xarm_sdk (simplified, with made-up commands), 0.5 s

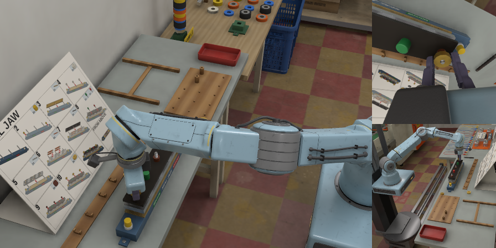R 626 287 109, 0 0 -100, -51 86 0, 30. Base. Camera 238 989 1003, 25 -71 -66, -94 -33 0
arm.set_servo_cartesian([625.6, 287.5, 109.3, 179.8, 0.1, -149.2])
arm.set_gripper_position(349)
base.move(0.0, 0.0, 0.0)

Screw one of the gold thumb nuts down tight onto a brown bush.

arm.set_servo_cartesian([621.9, 285.9, 109.5, 179.8, 0.1, -162.0])
arm.set_gripper_position(202)
base.move(0.0, 0.1, 0.0)
